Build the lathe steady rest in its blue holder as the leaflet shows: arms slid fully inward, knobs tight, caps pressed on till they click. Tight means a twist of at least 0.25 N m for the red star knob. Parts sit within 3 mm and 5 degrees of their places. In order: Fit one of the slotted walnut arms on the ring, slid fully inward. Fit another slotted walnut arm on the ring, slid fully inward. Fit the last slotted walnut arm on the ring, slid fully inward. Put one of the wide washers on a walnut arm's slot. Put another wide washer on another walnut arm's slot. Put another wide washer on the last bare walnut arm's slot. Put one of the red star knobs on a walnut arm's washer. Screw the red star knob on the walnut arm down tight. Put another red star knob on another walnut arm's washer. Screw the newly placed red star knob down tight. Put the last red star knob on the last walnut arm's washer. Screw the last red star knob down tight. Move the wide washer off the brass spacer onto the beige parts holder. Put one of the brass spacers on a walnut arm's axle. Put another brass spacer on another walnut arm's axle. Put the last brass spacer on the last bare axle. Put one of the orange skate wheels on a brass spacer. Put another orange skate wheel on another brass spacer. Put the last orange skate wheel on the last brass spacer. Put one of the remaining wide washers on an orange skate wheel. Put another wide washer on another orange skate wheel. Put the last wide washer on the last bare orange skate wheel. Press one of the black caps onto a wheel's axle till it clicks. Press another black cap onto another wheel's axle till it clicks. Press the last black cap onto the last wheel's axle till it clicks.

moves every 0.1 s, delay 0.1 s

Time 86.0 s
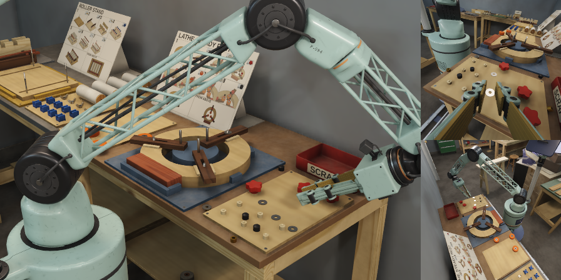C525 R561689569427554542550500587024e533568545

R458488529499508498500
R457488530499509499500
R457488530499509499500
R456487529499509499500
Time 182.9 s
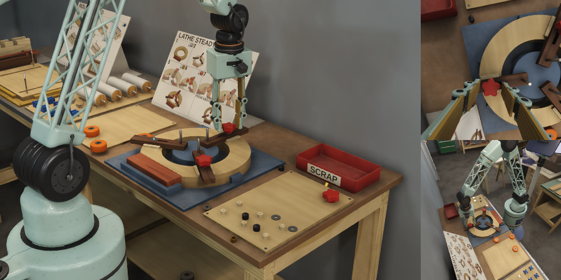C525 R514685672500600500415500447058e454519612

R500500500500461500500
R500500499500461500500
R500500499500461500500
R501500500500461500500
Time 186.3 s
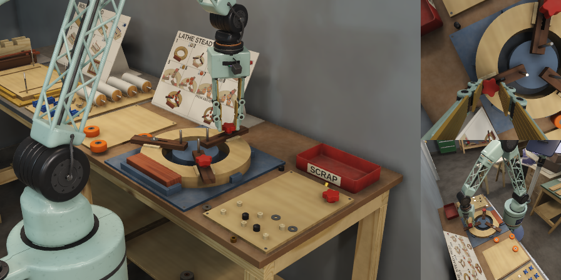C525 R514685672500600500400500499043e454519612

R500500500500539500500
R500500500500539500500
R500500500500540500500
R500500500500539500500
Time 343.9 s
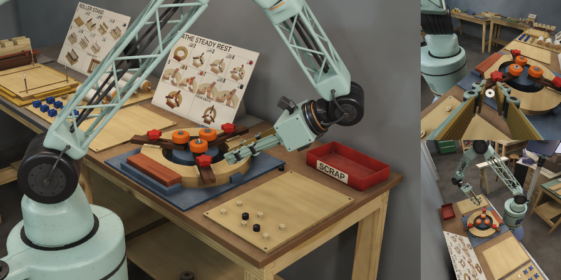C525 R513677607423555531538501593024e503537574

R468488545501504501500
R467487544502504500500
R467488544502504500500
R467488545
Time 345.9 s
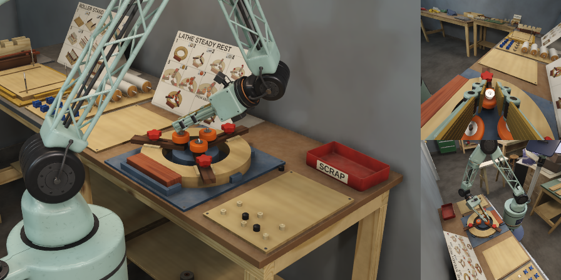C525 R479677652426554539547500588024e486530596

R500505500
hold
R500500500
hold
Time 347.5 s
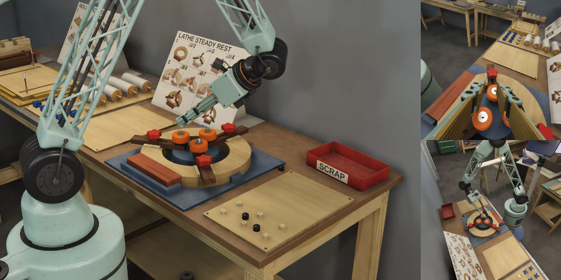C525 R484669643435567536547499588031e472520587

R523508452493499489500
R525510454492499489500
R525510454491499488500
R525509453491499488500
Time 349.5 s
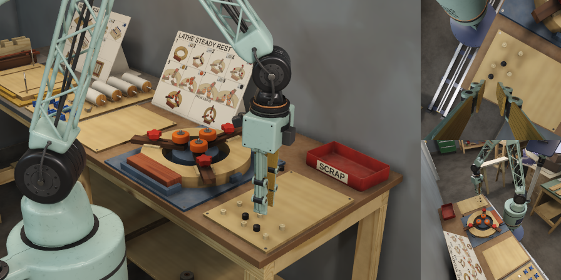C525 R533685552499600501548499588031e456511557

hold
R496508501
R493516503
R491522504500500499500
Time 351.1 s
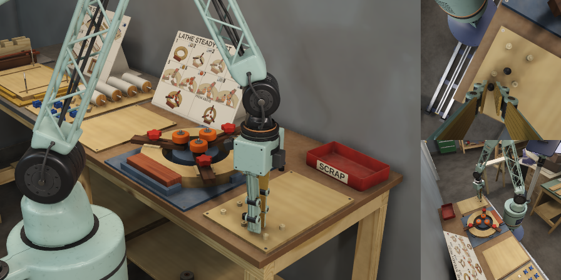C525 R528700554500600500548500588017e467515558

R500498500
R500489500
R500480500
R499476500
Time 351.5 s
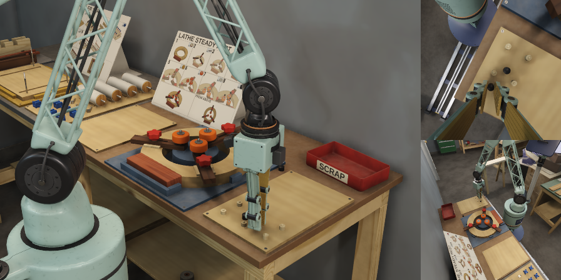C525 R528696554501600500548500588016e462513558

R500479500
R500487500
hold
hold
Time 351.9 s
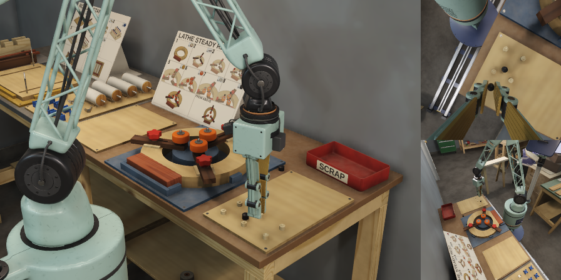C525 R528690554500600500548500588016e456511558

hold
R497498508
R492494519
R486490531
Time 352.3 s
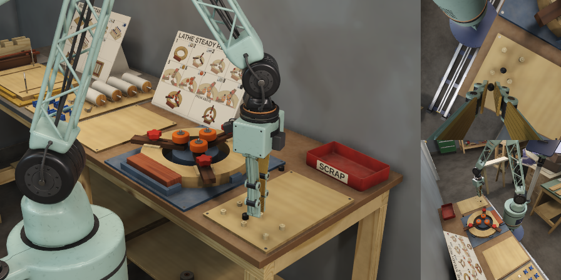C525 R527689558500600500548500588016e454511560

R482488540
R480486545
R479486547
R478486548
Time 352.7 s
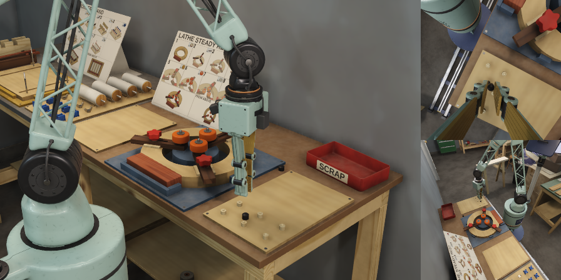C525 R520684574502600497548502588016e446508566

R479486548
R479485547
R479486547
R479486548
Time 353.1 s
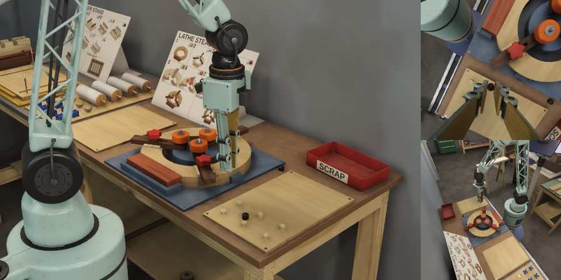C525 R509677597502600497548502588016e432505572

R479486548
R478486548
R479486548
R479486548
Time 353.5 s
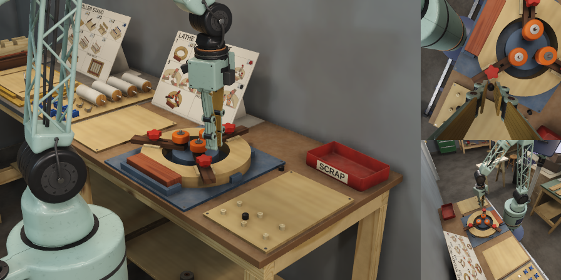C525 R500670618502600497548502588016e425504575

R479489547
R481502543
R485514535
R492520521
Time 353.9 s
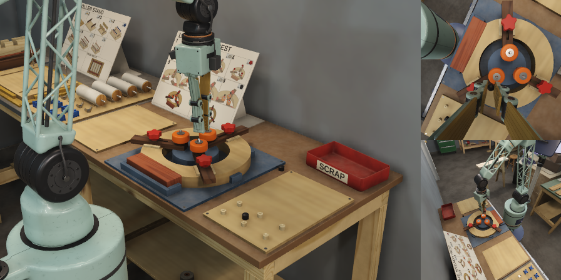C525 R493669634502600497548502588016e424505579

R497518507
R500511500
hold
hold
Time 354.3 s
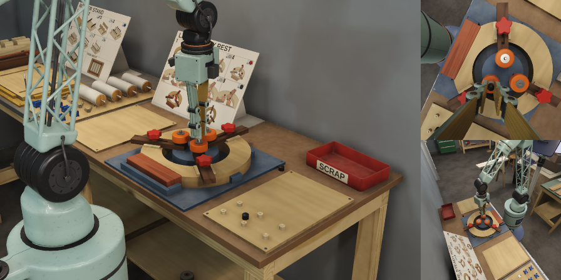C525 R491675638500600500548500588016e429506584

hold
R500503500
R500505500
R500506500
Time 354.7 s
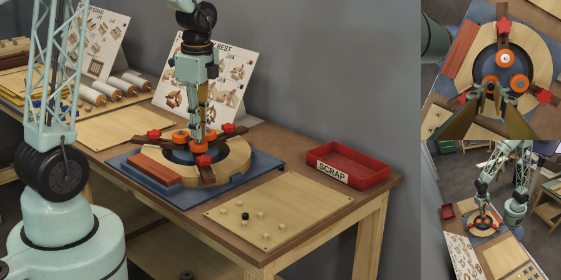C525 R491676638500600500548500588016e429506584

R500505500
R500503500
hold
hold
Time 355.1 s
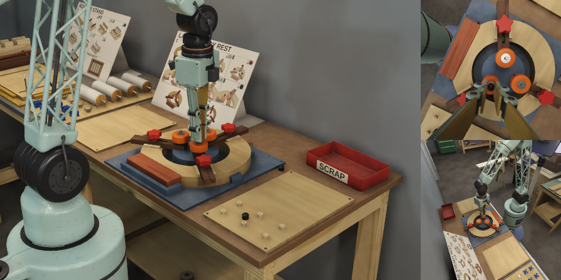C525 R491678638500600500548500588016e431506585

R500503500
R500505500
R500506500
R500507500
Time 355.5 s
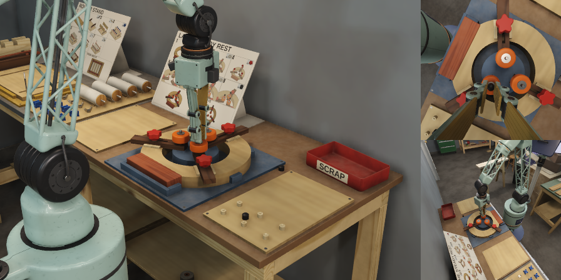C525 R491678638500600500548500588016e431506586

hold
R500508500
hold
hold
R500505500
R500502500
R500500500
R500498500
R500497500
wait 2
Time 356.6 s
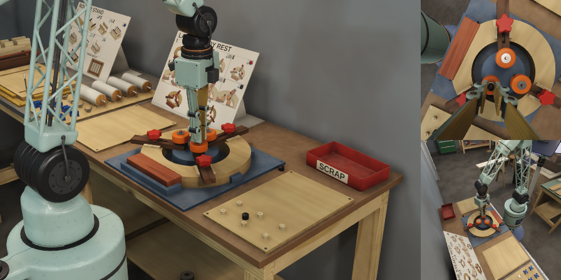C525 R491679638500600500548500588016e431507585

R500497500500500500510
hold
hold
hold
R500496500499500500505
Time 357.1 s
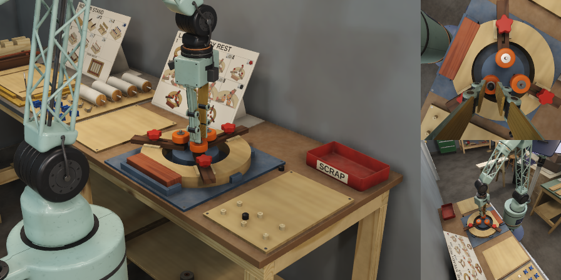C525 R491678638500600500548500588027e430506585

R500486500
R508478499500502500500
R523477498500506501500
R539488497500508501500
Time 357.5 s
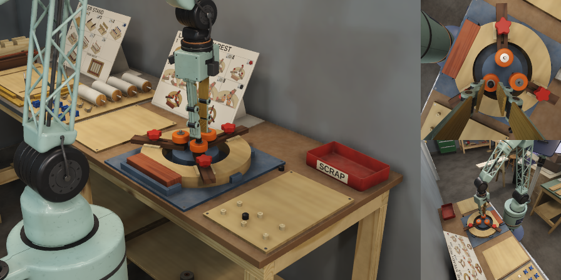C525 R492672637501600500549500587032e428506582

R548503496500508500500
R552514496499507500500
R552518496499507499500
R553519495499507498500
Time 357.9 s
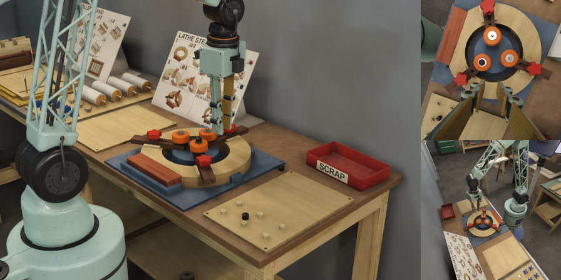C525 R514672636498600500559501580032e444510588

R552518495500507498500
R552519495500507498500
R552519495499507497500
R551518496499507497500
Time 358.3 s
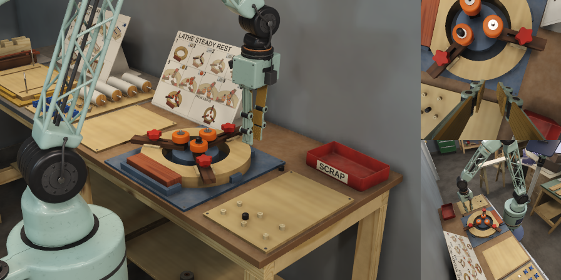C525 R536680634497600500568502574032e463517593

R548517495500506497500
R540514495500505497500
R529510497500504497500
R517507499
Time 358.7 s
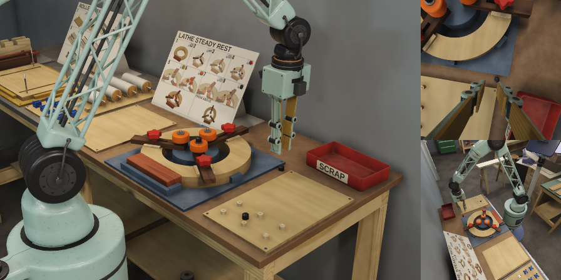C525 R555686632498600500574502568032e477524595

R507503499
hold
hold
hold
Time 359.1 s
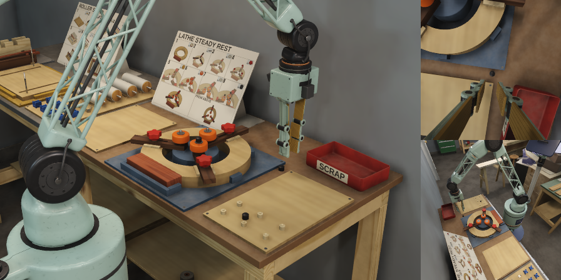C525 R558687632499600500574501567032e478525595

R498508503
R495516505
R494523507500501500500
R494524507
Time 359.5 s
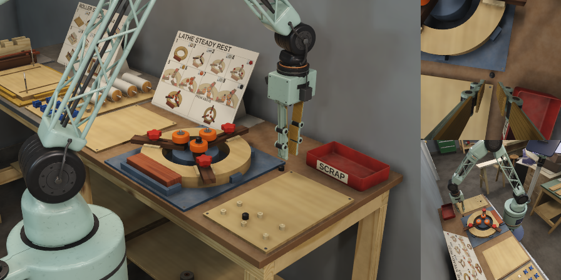C525 R557692633500600500574500567032e480526598

R496522505
R498518502
R500513500
R500510500
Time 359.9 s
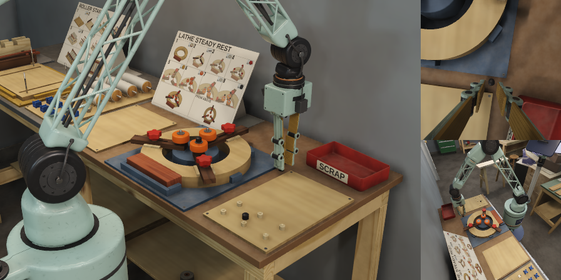C525 R555700635500600499575501566032e483529600

R500506500
hold
hold
R499499500500500500477
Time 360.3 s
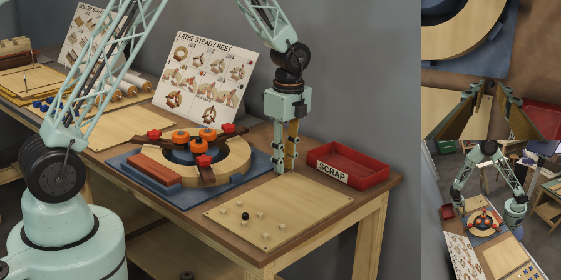C525 R555703635500600500575500566032e485530601

hold
R500500500
hold
hold
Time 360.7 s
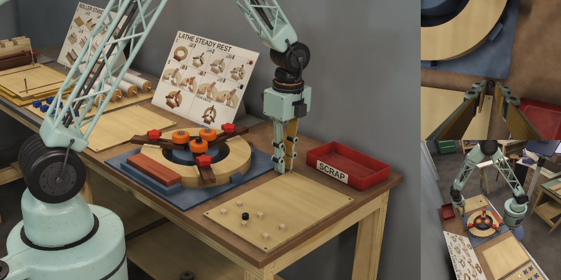C525 R555703635500600500575500566017e485530601

hold
R500499500
R500489500
R500479500
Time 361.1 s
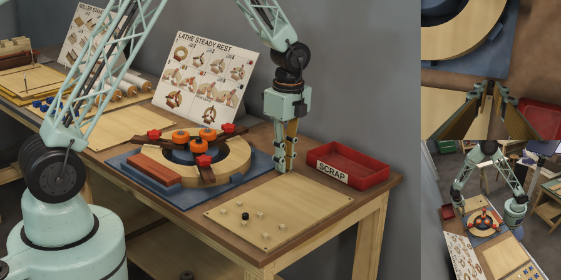C525 R555702635500600500575500566017e485530601

R500475500
R500479500
R500488500
hold
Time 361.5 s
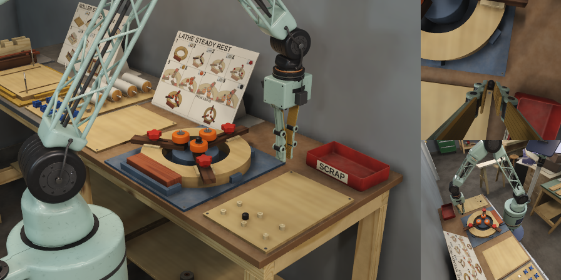C525 R555692635500600500575500566017e479526598

hold
R500500500
R499499500
R492496502
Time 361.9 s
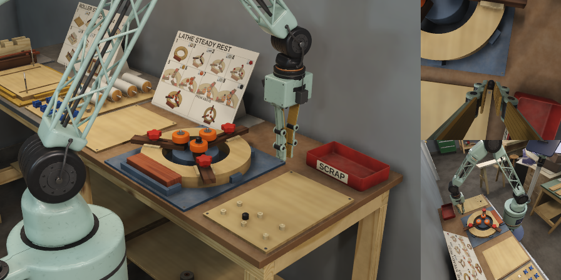C525 R555692635500600500575500566017e479526598

R484492506
R474486510
R466483513
R460480515
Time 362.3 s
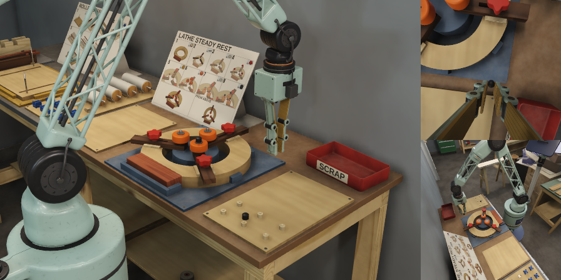C525 R545687639501600500575499566017e469521598

R458479515
R458479515
R458479516
R458479516
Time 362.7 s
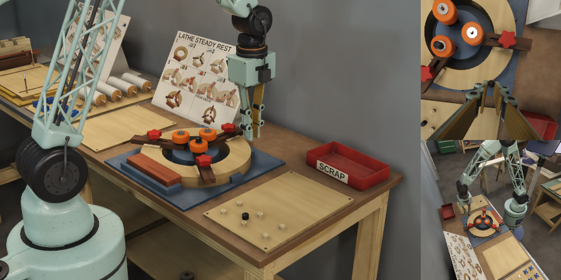C525 R529679645502600499575499566017e457515597

R458479516
R457480516
R457484515
R462496514
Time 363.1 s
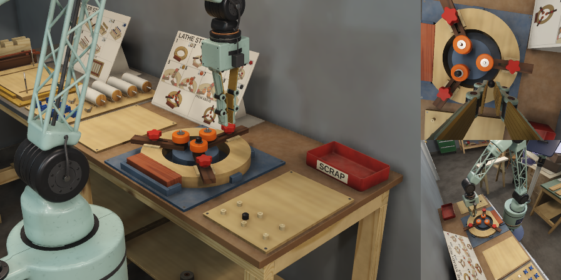C525 R510670652502600499575499566017e441510594

R470510512
R483517507
R495516502
R500510500
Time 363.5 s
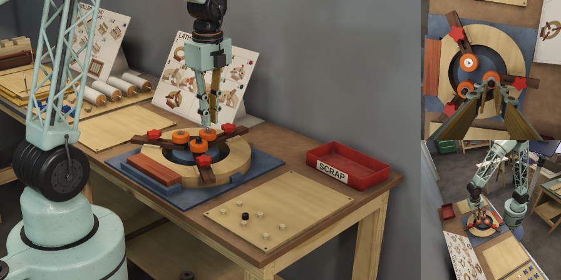C525 R499674656501600499575500566017e437510595

hold
hold
hold
R500503501
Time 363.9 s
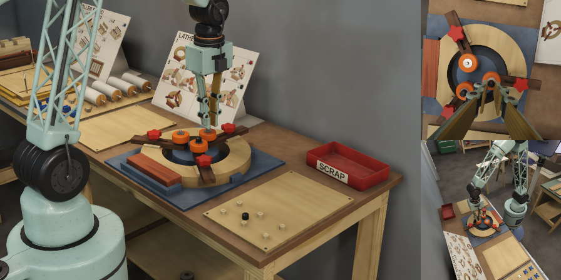C525 R499675656500600500575500566017e438510596

R500505501
R500506501
R500505500
R500503500501500499500
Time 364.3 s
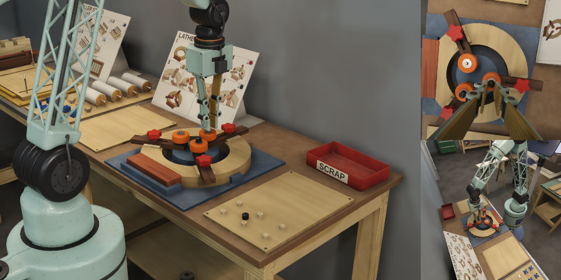C525 R499678656499600499575501566017e440511597

R500501500
hold
hold
R500502500
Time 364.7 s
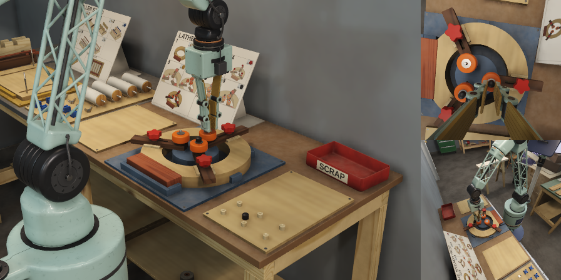C525 R499678656500600500575500566017e439510597

R500505500
R500506500
R500508500
hold
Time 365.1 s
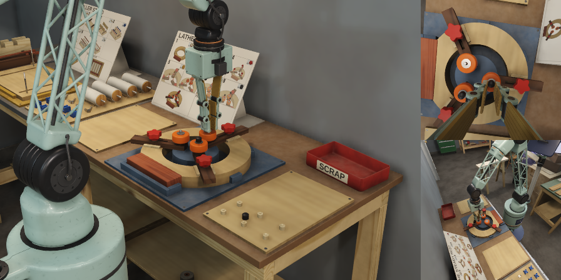C525 R499678656500600500575500566017e440510597

hold
R500505501
R500503501
R500500500
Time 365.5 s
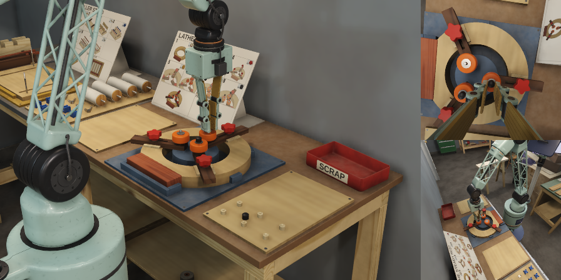C525 R499678656500600500575500566017e440511597

R500498500
hold
R500497501
hold
hold
